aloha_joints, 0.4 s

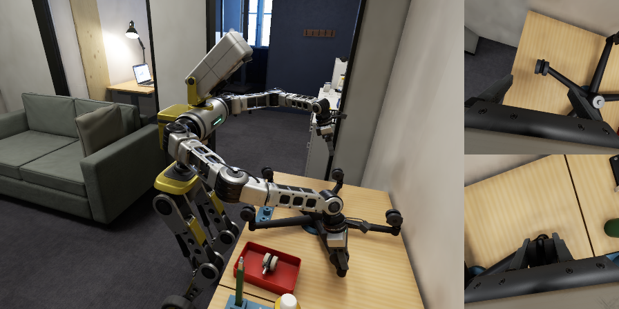R joints 80 33 -91 56 -105 60 31, 655 -280 114, 39 -3 -92, -6 -100 0, 42. L joints 94 47 -87 86 77 -79 -137, 580 268 253, 38 2 -93, 6 -100 0, 110. Torso joints 388. Base. Camera 512 -986 767, -29 85 -44, 94 33 3
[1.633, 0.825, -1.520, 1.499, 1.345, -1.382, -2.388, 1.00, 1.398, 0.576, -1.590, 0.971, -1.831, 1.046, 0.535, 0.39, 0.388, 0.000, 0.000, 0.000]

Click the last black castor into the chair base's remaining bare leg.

[1.633, 0.827, -1.520, 1.502, 1.345, -1.382, -2.387, 1.00, 1.406, 0.575, -1.587, 0.973, -1.822, 1.064, 0.530, 0.29, 0.389, 0.000, 0.000, 0.000]
